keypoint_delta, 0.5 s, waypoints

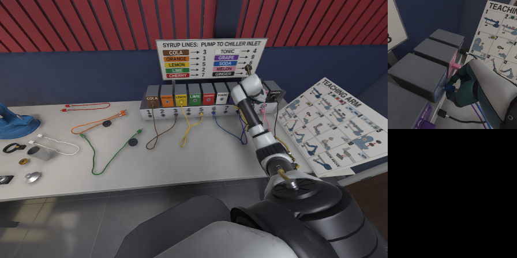R 337 461 622, -8 88 47, 99 0 15, 2, tips 14 34 123, 19 57 126, 7 45 62, -10 43 56, -22 42 50. Base. Head -25 48. Camera 600, 1 76 65, 100 -1 0

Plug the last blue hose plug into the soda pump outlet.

R498500502503500501495500499t507531485i504467481m500500500r500500500l500500500 B500500500
